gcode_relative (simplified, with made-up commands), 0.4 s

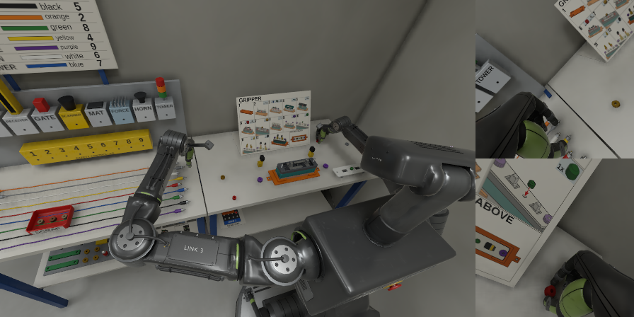R 676 -394 15, -1 -1 -100, 98 -18 -1, 8, tips 15 31 125, 15 64 126, 6 43 74, -10 40 66, -21 39 60. L 525 361 177, 0 0 -100, -97 26 0, 14, tips 15 -26 125, 15 -68 125, 7 -43 74, -10 -40 66, -21 -39 59. Base. Camera -77 384 815, 65 -24 -72, -28 -96 7

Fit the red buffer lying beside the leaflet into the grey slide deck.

T1 G91 G1 X0.1 Y0.4 Z-0.6 A0.0 B0.0 C0.0 S0.0
T1 M100 (thumb) 1.1 4.9 -1.7
T1 M100 (index) 0.9 -4.1 -1.3
T1 M100 (middle) 0.0 0.0 -1.5
T1 M100 (ring) 0.0 0.0 -1.6
T2 G91 G1 X0.0 Y0.0 Z0.0 A0.0 B0.0 C0.0 S14.3
